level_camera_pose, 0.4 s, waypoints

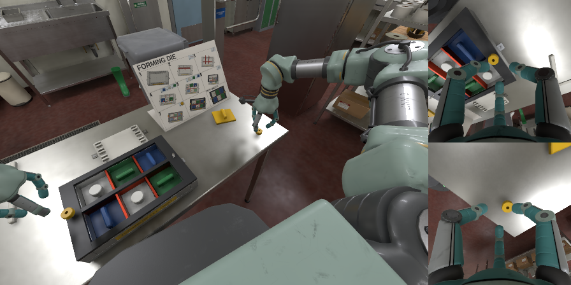R 195 512 531, 0 100 -1, 59 1 81, 50, tips 0 -33 146, 29 17 147, -29 16 147. L -435 421 152, -1 100 0, -81 -1 -58, 41, tips 0 28 146, 25 -14 147, -25 -15 147. Base. Head -27 50. Camera 591, 0 77 64, 100 0 0
R549628383500600499559501581050t500500500i500500500m500500500 L391605288499600500419499442041t500500500i500500500m500500500 B500500500 E500500

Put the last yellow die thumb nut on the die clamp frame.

R552634387500600500559500581050t500501500 L391605288499600500418499442042
